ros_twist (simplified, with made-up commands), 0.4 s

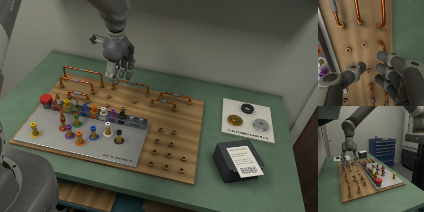R 723 4 118, 8 -2 -100, 99 -12 8, 22, tips 0 -23 176, 30 21 178, 0 21 179, -30 21 178. Base. Camera -120 -318 758, 75 13 -65, 25 -96 9

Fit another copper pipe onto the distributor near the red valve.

twist: {linear: {x: 0.100, y: -0.076, z: -0.037}, angular: {x: 0.00, y: 0.08, z: 0.39}}
gripper: {position: 0.022}
thumb: {thumb_x: 0.000, thumb_y: 0.000, thumb_z: 0.000}
index: {index_x: 0.000, index_y: 0.000, index_z: 0.000}
middle: {middle_x: 0.000, middle_y: 0.000, middle_z: 0.000}
ring: {ring_x: 0.000, ring_y: 0.000, ring_z: 0.000}
cmd_vel: {linear: {x: 0.000, y: 0.000}, angular: {z: 0.000}}
